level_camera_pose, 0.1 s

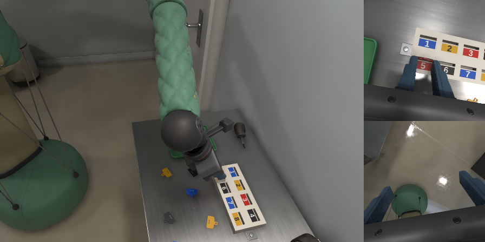R -321 363 64, 0 100 0, -51 0 -86, 110. L 128 547 377, 52 84 13, 23 1 -97, 24. Camera 1450, 4 70 71, 100 -5 0
R420591266500600500449500414110 L532637344552584513523501403024

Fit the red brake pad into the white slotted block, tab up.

L529628344552584513524501403024
